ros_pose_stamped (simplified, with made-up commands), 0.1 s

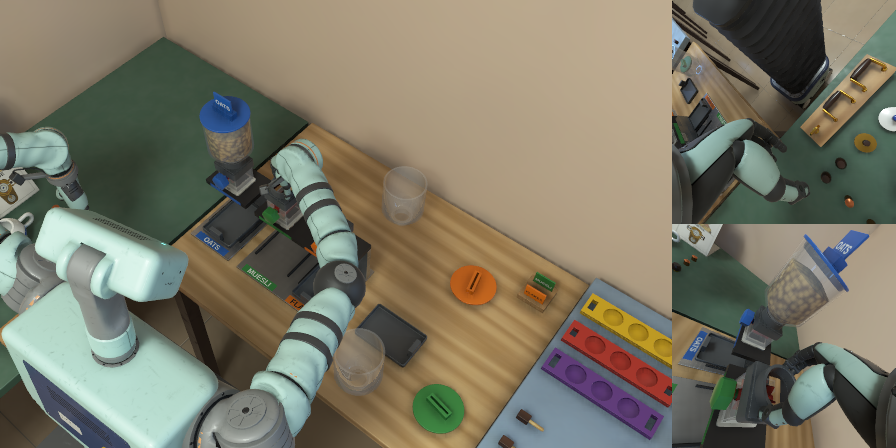R 591 137 249, 0 0 -100, 55 84 0, 51, tips 14 9 104, 17 72 106, 3 72 106. L 289 498 220, 7 54 -84, 4 84 54, 31, tips 13 -9 104, 12 -69 105, 5 -37 62. Base. Camera -165 -556 1478, 48 35 -80, 58 -81 -1
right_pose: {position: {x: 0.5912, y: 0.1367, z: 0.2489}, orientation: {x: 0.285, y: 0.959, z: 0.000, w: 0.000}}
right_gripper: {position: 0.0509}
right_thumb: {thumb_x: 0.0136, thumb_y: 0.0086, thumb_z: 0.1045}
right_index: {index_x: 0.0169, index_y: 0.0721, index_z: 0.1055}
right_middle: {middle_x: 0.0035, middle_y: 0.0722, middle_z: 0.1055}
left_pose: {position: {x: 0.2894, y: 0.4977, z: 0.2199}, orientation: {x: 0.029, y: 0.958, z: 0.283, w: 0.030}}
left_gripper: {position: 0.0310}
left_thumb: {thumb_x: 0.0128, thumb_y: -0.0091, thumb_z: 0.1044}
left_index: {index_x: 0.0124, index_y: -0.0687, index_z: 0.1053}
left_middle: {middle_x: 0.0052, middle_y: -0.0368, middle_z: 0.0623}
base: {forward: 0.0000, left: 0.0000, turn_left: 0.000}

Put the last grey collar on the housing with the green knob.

right_pose: {position: {x: 0.5918, y: 0.1368, z: 0.2472}, orientation: {x: 0.287, y: 0.958, z: 0.000, w: 0.000}}
right_gripper: {position: 0.0358}
right_thumb: {thumb_x: 0.0145, thumb_y: 0.0257, thumb_z: 0.1024}
right_index: {index_x: 0.0161, index_y: 0.0619, index_z: 0.1052}
right_middle: {middle_x: 0.0041, middle_y: 0.0653, middle_z: 0.1049}
left_pose: {position: {x: 0.2894, y: 0.4978, z: 0.2199}, orientation: {x: 0.029, y: 0.958, z: 0.283, w: 0.030}}
left_gripper: {position: 0.0313}
left_thumb: {thumb_x: 0.0130, thumb_y: -0.0095, thumb_z: 0.1049}
left_index: {index_x: 0.0123, index_y: -0.0685, index_z: 0.1053}
left_middle: {middle_x: 0.0052, middle_y: -0.0369, middle_z: 0.0617}
base: {forward: -0.0001, left: 0.0001, turn_left: 0.000}
